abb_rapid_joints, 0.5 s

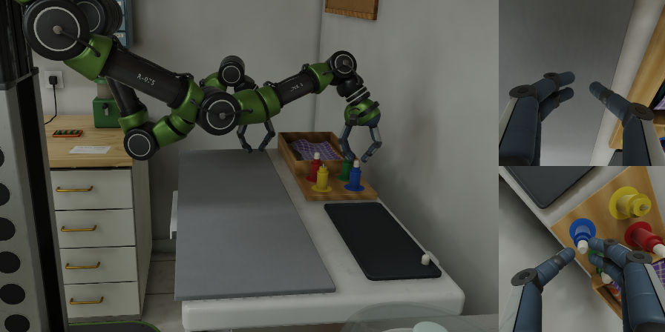R joints -17 54 56 -28 -81 -137, 778 -68 110, 0 0 -100, -87 50 0, 16, tips 0 -17 145, 12 16 147, -12 16 146. L joints -15 14 123 -10 -97 -169, 530 122 80, 0 0 -100, 100 1 0, 19, tips 0 18 145, 12 -17 146, -12 -17 146. Torso joints 548. Base. Camera 342 -1245 513, 12 93 -34, 99 -12 2
T_ROB_R: MoveAbsJ [-16.6,54.2,56.3,-28.2,-81.3,-136.7], vmax, fine, tool0;
T_ROB_R: g_MoveTo 15.9;
T_ROB_R: Set_thumb [0.0,-17.2,145.3];
T_ROB_R: Set_index [11.5,16.1,146.5];
T_ROB_R: Set_middle [-11.5,15.6,146.4];
T_ROB_L: MoveAbsJ [-15.0,13.5,122.7,-10.1,-97.0,-169.2], vmax, fine, tool0;
T_ROB_L: g_MoveTo 18.6;
T_ROB_L: Set_thumb [0.0,18.4,145.0];
T_ROB_L: Set_index [11.5,-17.3,146.1];
T_ROB_L: Set_middle [-11.5,-17.3,146.1];
Set_torso [547.5];
Set_base [0.0,0.0,0.0];

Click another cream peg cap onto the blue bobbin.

T_ROB_R: MoveAbsJ [-16.6,53.5,55.7,-28.3,-80.1,-136.1], vmax, fine, tool0;
T_ROB_R: g_MoveTo 16.0;
T_ROB_R: Set_thumb [0.0,-17.5,144.8];
T_ROB_R: Set_index [11.5,16.4,146.0];
T_ROB_R: Set_middle [-11.5,15.5,146.3];
T_ROB_L: MoveAbsJ [-15.0,13.5,122.7,-10.2,-96.9,-169.2], vmax, fine, tool0;
T_ROB_L: g_MoveTo 19.2;
T_ROB_L: Set_thumb [0.0,18.5,145.0];
T_ROB_L: Set_middle [-11.5,-17.3,146.0];
